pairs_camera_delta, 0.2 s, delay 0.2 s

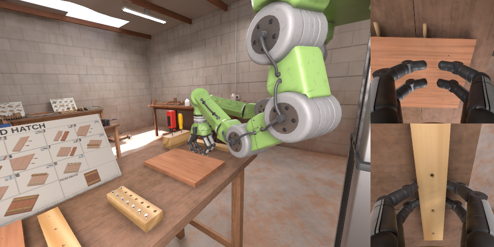R 165 125 1024, 5 98 21, 66 -19 73, 43, tips 18 -29 146, 18 30 146, -18 30 146, -18 -29 146. L 76 138 788, 5 98 22, 75 10 -66, 18, tips 19 17 131, 18 -17 131, -18 -16 131, -18 16 130. Base. Camera 364, -6 -98 -21

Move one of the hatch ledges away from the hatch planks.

R: position x=+1 y=+0 z=+0 grip=-13 thumb thumb_x=+0 thumb_y=+4 thumb_z=-1 index index_x=+0 index_y=-7 index_z=-1 middle middle_x=+0 middle_y=-7 middle_z=-1 ring ring_x=+0 ring_y=+7 ring_z=-1 | L: position x=+0 y=+0 z=+0 grip=+17 thumb thumb_x=+0 thumb_y=+11 thumb_z=+0 index index_x=+0 index_y=-11 index_z=+0 middle middle_x=+0 middle_y=-11 middle_z=+0 ring ring_x=+0 ring_y=+11 ring_z=+0 | base forward=+0 left=+0 turn_left=+0.0
